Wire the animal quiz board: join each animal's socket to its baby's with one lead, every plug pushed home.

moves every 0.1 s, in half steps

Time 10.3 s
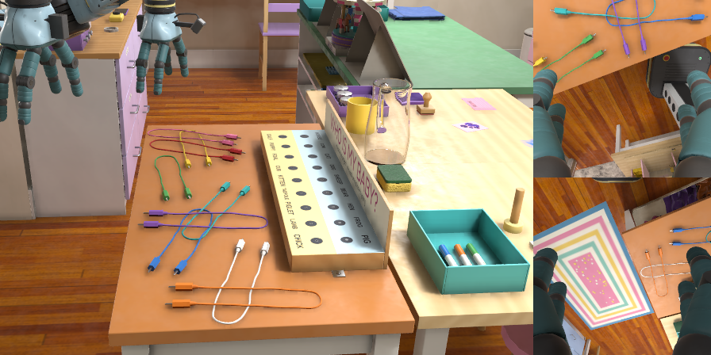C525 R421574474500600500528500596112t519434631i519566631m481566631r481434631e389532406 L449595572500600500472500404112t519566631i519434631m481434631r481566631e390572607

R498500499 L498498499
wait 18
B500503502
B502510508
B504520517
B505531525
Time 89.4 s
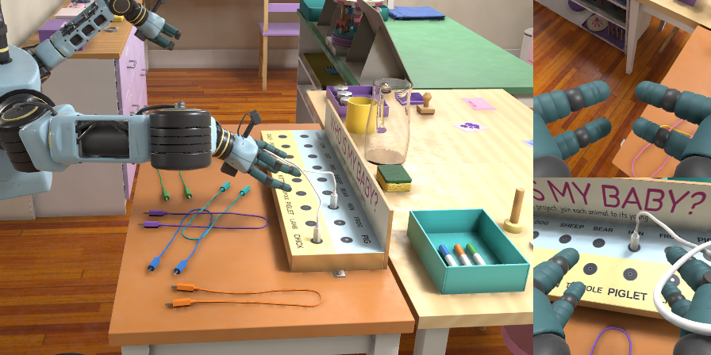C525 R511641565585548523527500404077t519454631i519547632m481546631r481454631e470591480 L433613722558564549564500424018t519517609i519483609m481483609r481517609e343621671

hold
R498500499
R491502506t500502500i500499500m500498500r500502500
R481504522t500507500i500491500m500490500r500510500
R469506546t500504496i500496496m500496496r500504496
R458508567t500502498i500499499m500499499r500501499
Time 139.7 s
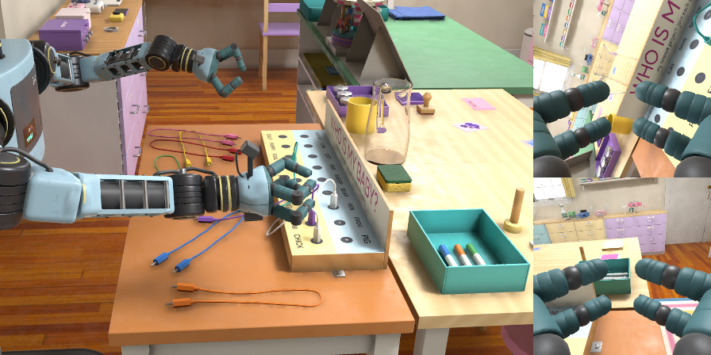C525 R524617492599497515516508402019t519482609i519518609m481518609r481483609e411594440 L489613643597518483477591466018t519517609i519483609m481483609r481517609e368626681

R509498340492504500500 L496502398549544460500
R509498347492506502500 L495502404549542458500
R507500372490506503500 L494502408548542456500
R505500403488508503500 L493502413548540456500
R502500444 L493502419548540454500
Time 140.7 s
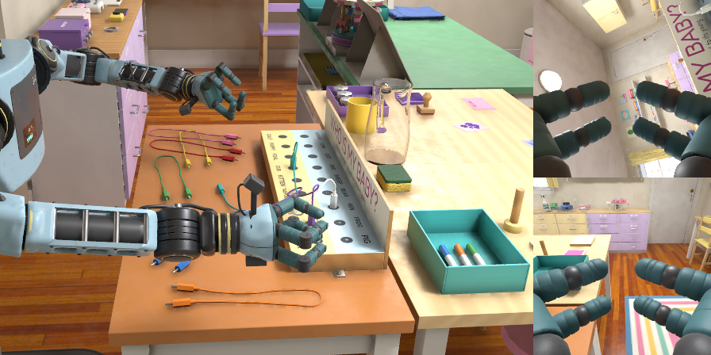C525 R526617459599500511511500401019t519482609i519518609m481518609r481483609e399599435 L487613606575489435539587530018t519517609i519483609m481483609r481517609e380620682

L493502442544536449500
L491502444542536447500
L492500446542536447500
L490500449541536446500
L491500451539536446500
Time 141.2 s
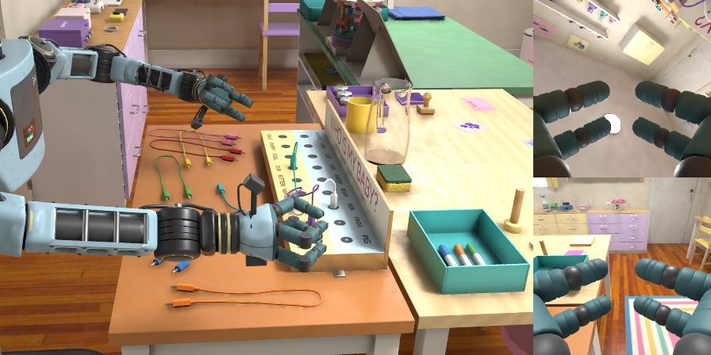C525 R526617459599500510510500401019t519482609i519518609m481518609r481483609e399599435 L485613594551488415575555537018t519517609i519483609m481483609r481517609e390618679

L492500453539536446500
L490498453539538446500
L490498455539538446500
L489498457538538447500
L489500459538538447500
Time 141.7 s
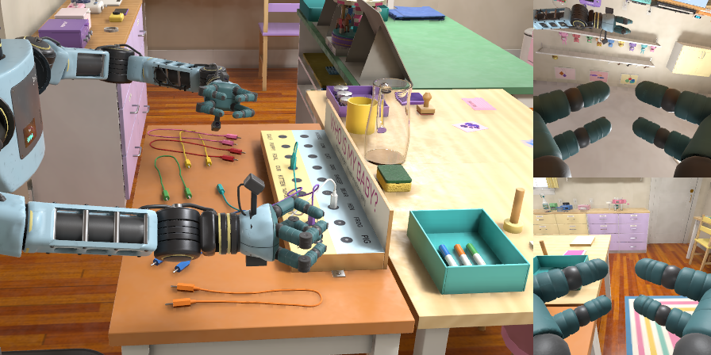C525 R526617459599500510510500401019t519482609i519518609m481518609r481483609e399599434 L483614584523498403597512523018t519517609i519483609m481483609r481517609e402616673

L490502461538538447500
L488502464538538447500
L488504464538538447500
L486506464538540448500
L487506466538540448500
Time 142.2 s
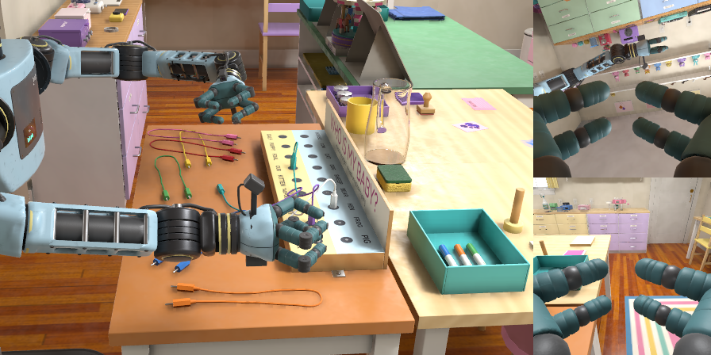C525 R526617459599500510510500401019t519482609i519518609m481518609r481483609e399599434 L480615576499520402596472494018t519517609i519483609m481483609r481517609e413612666

L487508468540540448500
L488510470540542450500
L488512470540542450500
L489512474542542454500
L489514476540540456500
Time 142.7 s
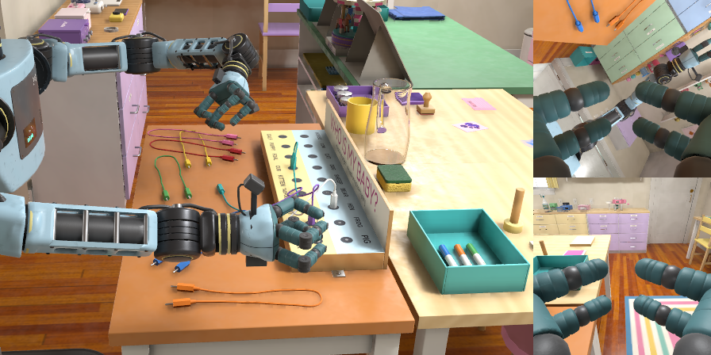C525 R526617459599500510510500401019t519482609i519518609m481518609r481483609e399599434 L478618569484549414574448456018t519517609i519483609m481483609r481517609e422605656

L492510486531528469500
hold
L496500501506506492500
R497496503
L498498501
